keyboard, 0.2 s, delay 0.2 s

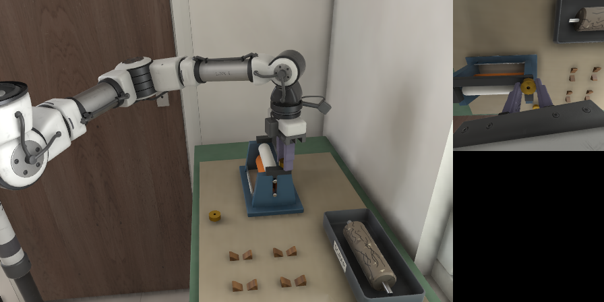R 117 435 738, 1 100 0, 26 -1 -97, 28. Base. Camera 583, -2 48 88, 100 5 0

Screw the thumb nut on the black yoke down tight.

> d1 q4 z15
